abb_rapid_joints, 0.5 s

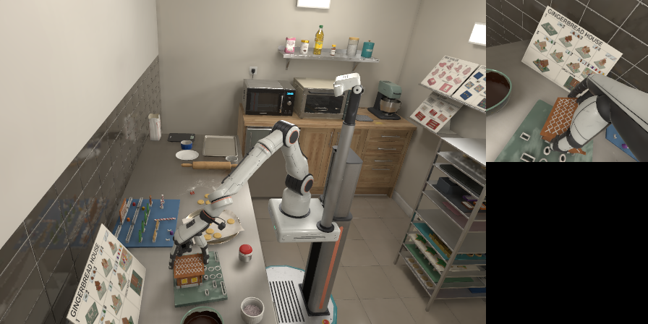R joints -38 24 99 -36 27 50, 610 415 132, -3 15 -99, 99 13 -1, 79, tips 21 -1 177, 21 137 179, 9 64 89, -14 61 80, -31 59 73. Torso joints 581. Base. Camera 558 1387 1100, -12 -88 -46, -99 11 6
MoveAbsJ [-38.1,23.6,99.4,-35.9,27.4,49.8], vmax, fine, tool0;
g_MoveTo 79.4;
Set_thumb [21.1,-0.7,177.3];
Set_index [21.3,136.6,179.1];
Set_middle [9.2,63.5,88.8];
Set_ring [-14.0,61.0,79.5];
Set_little [-31.2,59.3,72.6];
Set_torso [580.6];
Set_base [0.0,0.0,0.0];

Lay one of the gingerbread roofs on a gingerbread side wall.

MoveAbsJ [-38.4,23.8,99.3,-38.3,28.5,51.5], vmax, fine, tool0;
g_MoveTo 64.1;
Set_thumb [21.2,6.6,178.1];
Set_index [21.4,129.8,180.3];
Set_middle [9.2,63.6,88.7];
Set_ring [-14.2,61.3,79.2];
Set_little [-30.7,59.3,72.6];
Set_base [0.0,0.2,0.0];
